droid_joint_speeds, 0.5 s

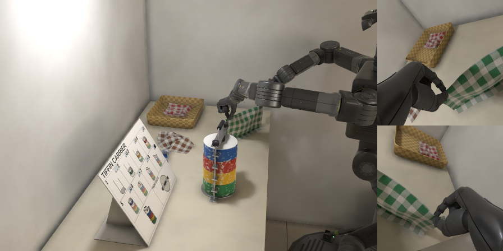R joints 96 40 -104 108 48 -74 94, 536 -159 136, 6 4 -100, 96 -27 5, 0, tips 17 40 123, 20 53 124, 7 45 63, -10 43 56, -22 42 51. L joints 101 25 -113 80 75 -38 46, 614 56 136, 3 -7 -100, -92 40 -6, 0, tips 19 -39 123, 20 -53 124, 7 -45 63, -10 -43 56, -22 -42 51. Torso joints 296. Base. Camera -110 1662 954, 45 -77 -44, -86 -51 0

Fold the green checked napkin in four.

[-0.04, 0.01, 0.00, 0.05, -0.02, -0.02, 0.05, 1.00, 0.000, 0.000, 0.000, 0.000, 0.000, 0.000, 0.000, 0.000, 0.000, 0.000, 0.000, 0.000, 0.000, 0.000, 0.000, -0.02, 0.04, -0.01, 0.07, -0.03, -0.01, 0.02, 1.00, 0.000, 0.000, 0.000, 0.000, 0.000, 0.000, 0.000, 0.000, 0.000, 0.000, 0.000, 0.000, 0.000, 0.000, 0.000, 0.000, 0.000, 0.000, 0.000]
